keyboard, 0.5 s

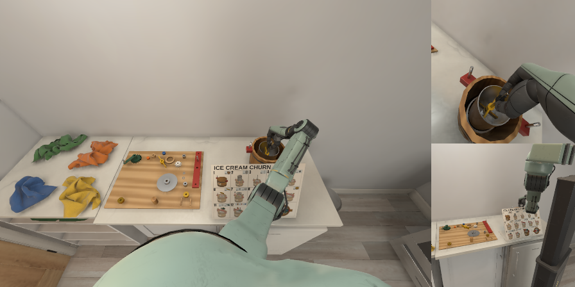R 305 689 600, -9 100 1, -17 -2 98, 6, tips 20 38 148, 22 72 150, 8 54 76, -13 52 67. Base. Head -25 49. Camera 872, 0 75 66, 100 0 0

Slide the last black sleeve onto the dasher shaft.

> f37 w1 k1 j3 x6
